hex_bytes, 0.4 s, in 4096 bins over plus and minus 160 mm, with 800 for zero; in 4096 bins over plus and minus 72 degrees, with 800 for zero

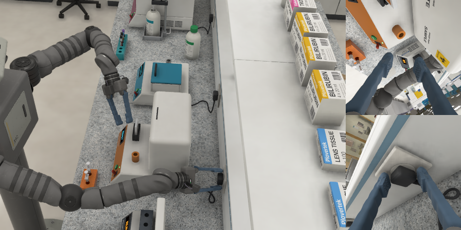R 243 1355 1059, 89 32 32, -2 73 -68, 52. L -141 1227 1244, 30 74 -60, 76 -56 -32, 40. Camera 1478, 3 69 72, 100 -5 0

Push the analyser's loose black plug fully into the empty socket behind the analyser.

7F47EF7BE7FD8047FE7178007FF7FF800800800AD4
